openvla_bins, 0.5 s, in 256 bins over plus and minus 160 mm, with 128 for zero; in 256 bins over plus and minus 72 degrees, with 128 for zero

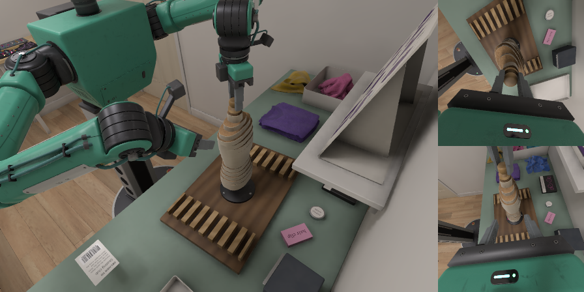R -49 -15 581, 48 5 88, 81 35 -46, 59. L 46 -117 669, 7 73 68, 32 63 -71, 28. Base. Camera 776, -7 -72 -69

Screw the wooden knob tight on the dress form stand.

128 128 128 128 128 128 136 128 129 127 135 205 200 42 128 128 128
